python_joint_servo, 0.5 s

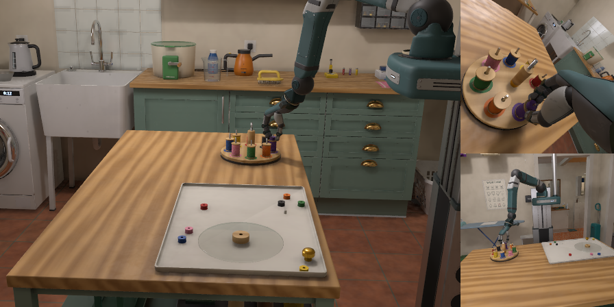R joints 42 67 102 -26 0, 477 -353 943, 0 0 -100, 75 -67 0, 27, tips 15 26 124, 24 68 126, 6 68 125. Torso joints 911. Base. Camera 399 1516 1469, 12 -94 -31, -99 -13 2
arm.servo_j([0.731, 1.171, 1.780, -0.459, -0.002])
arm.gripper.move(0.027)
arm.move_thumb(0.015, 0.026, 0.124)
arm.move_index(0.024, 0.068, 0.126)
arm.move_middle(0.006, 0.068, 0.125)
torso.move(0.911)
base.move(0.000, 0.000, 0.000)

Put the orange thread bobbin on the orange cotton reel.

arm.servo_j([0.619, 1.013, 2.055, -0.575, 0.000])
arm.gripper.move(0.032)
arm.move_thumb(0.015, 0.024, 0.124)
arm.move_index(0.024, 0.070, 0.126)
arm.move_middle(0.006, 0.070, 0.125)
